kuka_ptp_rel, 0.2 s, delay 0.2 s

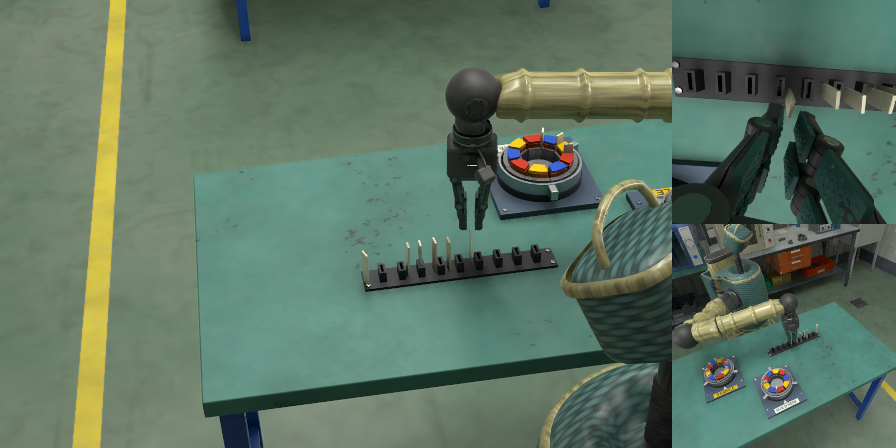R joints 122 50 77 110 113 94 -83, 659 -205 97, 0 0 -100, 62 78 0, 13. Torso joints 404. Base. Camera -492 737 1234, 68 -40 -61, -54 -84 -6

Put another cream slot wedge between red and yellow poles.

PTP_REL {A1 -0.25, A2 0.14, A3 -0.22, A4 0.19, A5 -0.30, A6 -0.34, A7 -0.03}
